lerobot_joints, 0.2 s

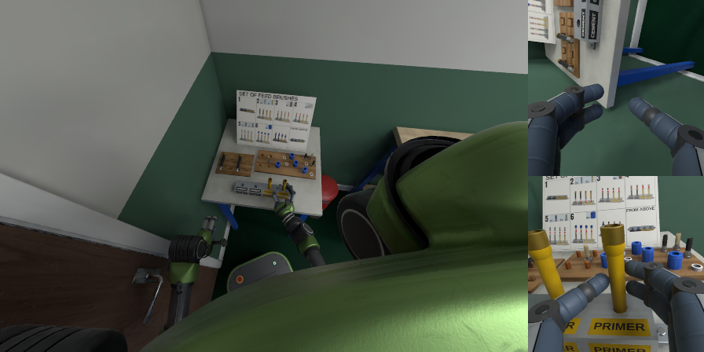R joints 6 -37 102 134 -30 -47, 409 -260 78, 90 -42 -8, -42 -91 0, 16, tips 0 -16 144, 12 17 146, -12 17 147. L joints -25 -31 137 0 -98 -1, 349 93 114, 67 -33 -66, -60 29 -75, 26, tips 0 22 145, 12 -21 147, -12 -21 147. Torso joints 706. Base. Head -22 60. Camera 92 -26 845, 46 -19 -86, -38 -92 0
{"right_j1.pos": 5.9, "right_j2.pos": -37.0, "right_j3.pos": 101.6, "right_j4.pos": 133.7, "right_j5.pos": -29.8, "right_j6.pos": -46.6, "right_grip.pos": 12, "right_thumb_x.pos": 0.0, "right_thumb_y.pos": -15.6, "right_thumb_z.pos": 144.3, "right_index_x.pos": 11.5, "right_index_y.pos": 17.0, "right_index_z.pos": 146.4, "right_middle_x.pos": -11.5, "right_middle_y.pos": 17.1, "right_middle_z.pos": 146.7, "left_j1.pos": -25.1, "left_j2.pos": -31.1, "left_j3.pos": 137.1, "left_j4.pos": 0.2, "left_j5.pos": -97.6, "left_j6.pos": -0.8, "left_grip.pos": 20, "left_thumb_x.pos": 0.0, "left_thumb_y.pos": 22.0, "left_thumb_z.pos": 145.2, "left_index_x.pos": 11.5, "left_index_y.pos": -20.8, "left_index_z.pos": 146.6, "left_middle_x.pos": -11.5, "left_middle_y.pos": -20.8, "left_middle_z.pos": 146.6, "t1.pos": 705.6, "forward.pos": 0.0, "left.pos": 0.0, "turn_left.pos": 0.0, "pan.pos": -22.5, "tilt.pos": 59.8}

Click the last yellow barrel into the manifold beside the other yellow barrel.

{"right_j1.pos": 4.6, "right_j2.pos": -37.9, "right_j3.pos": 102.0, "right_j4.pos": 136.3, "right_j5.pos": -29.3, "right_j6.pos": -48.8, "right_grip.pos": 17, "right_thumb_x.pos": 0.0, "right_thumb_y.pos": -17.4, "right_thumb_z.pos": 144.4, "right_index_x.pos": 11.5, "right_index_y.pos": 20.3, "right_index_z.pos": 146.4, "right_middle_x.pos": -11.5, "right_middle_y.pos": 20.3, "right_middle_z.pos": 146.8, "left_j1.pos": -25.1, "left_j2.pos": -31.1, "left_j3.pos": 137.1, "left_j4.pos": 0.2, "left_j5.pos": -97.5, "left_j6.pos": -0.7, "left_grip.pos": 21, "left_thumb_x.pos": 0.0, "left_thumb_y.pos": 22.3, "left_thumb_z.pos": 145.3, "left_index_x.pos": 11.5, "left_index_y.pos": -20.8, "left_index_z.pos": 147.0, "left_middle_x.pos": -11.5, "left_middle_y.pos": -20.8, "left_middle_z.pos": 147.0, "t1.pos": 705.5, "forward.pos": 0.1, "left.pos": 0.0, "turn_left.pos": 0.0, "pan.pos": -22.3, "tilt.pos": 59.7}
